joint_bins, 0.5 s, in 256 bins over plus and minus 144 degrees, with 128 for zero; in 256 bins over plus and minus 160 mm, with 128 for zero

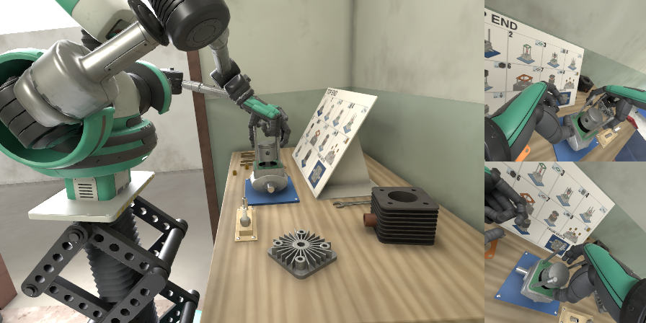R joints 125 6 -106 106 78 -78 108, 426 103 153, -3 3 -100, 99 -10 -3, 62, tips 15 8 124, 24 85 125, 7 85 126, -10 41 72, -22 39 59. L joints 21 96 -29 114 165 -35 -15, 444 228 173, -14 -87 -47, -99 16 -1, 13, tips 17 -27 106, 17 -67 108, 6 -44 74, -10 -40 66, -22 -39 59. Torso joints 248. Base. Camera 387 -666 347, -5 95 -30, 100 2 -9

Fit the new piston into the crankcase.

131 130 133 126 132 124 123 165 128 128 128 128 128 128 128 128 128 128 127 125 129 128 128 128 128 128 128 128 128 128 35 128 128 128 128 128 128 128 128 128 128 128 128 128 128 128 128 128 128 128
